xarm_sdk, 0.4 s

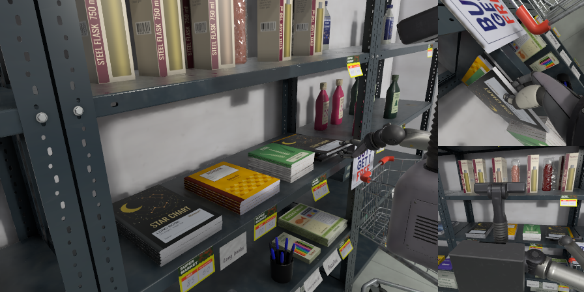R 432 -385 62, 99 -9 12, 12 -1 -99, 4, tips 13 40 102, 17 56 105, 3 57 104, -11 57 102. Base. Camera -47 731 459, 68 -66 -32, -70 -71 -5
arm.set_servo_cartesian([431.8, -385.4, 61.8, -83.0, 0.1, -95.4])
arm.set_gripper_position(40)
arm.move_thumb(13.4, 40.3, 101.9)
arm.move_index(17.2, 56.4, 104.7)
arm.move_middle(2.9, 57.0, 104.4)
arm.move_ring(-10.6, 56.9, 101.9)
base.move(0.0, 0.0, 0.0)

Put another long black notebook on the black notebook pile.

arm.set_servo_cartesian([431.4, -385.3, 66.5, -82.9, 0.0, -95.4])
arm.set_gripper_position(0)
arm.move_thumb(17.3, 65.8, 85.2)
arm.move_index(16.8, 37.3, 98.0)
arm.move_middle(3.2, 47.5, 100.8)
arm.move_ring(-9.8, 51.6, 101.0)
base.move(-0.2, 0.0, 0.0)
